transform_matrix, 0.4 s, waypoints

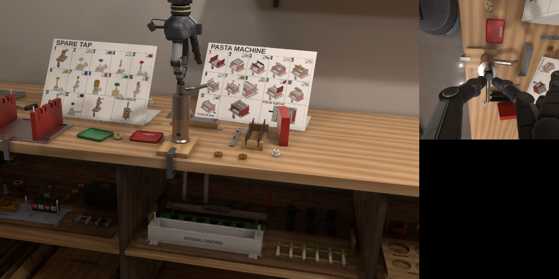R 668 -422 246, 4 -1 -100, 100 3 4, 10, tips 0 -17 176, 30 124 157, 0 16 178, -30 120 161. Camera -794 -851 600, 91 21 -35, 23 -97 3
matrix: -0.027 0.999 0.044 0.668 1.000 0.027 -0.007 -0.422 -0.008 0.044 -0.999 0.246; gripper: 0.010; thumb: 0.000 -0.017 0.176; index: 0.030 0.124 0.157; middle: 0.000 0.016 0.178; ring: -0.030 0.120 0.161

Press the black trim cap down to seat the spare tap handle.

matrix: -0.027 0.999 0.044 0.669 1.000 0.027 -0.007 -0.422 -0.008 0.044 -0.999 0.238; gripper: 0.000; thumb: 0.000 -0.009 0.176; middle: 0.000 0.008 0.178; ring: -0.030 0.124 0.157
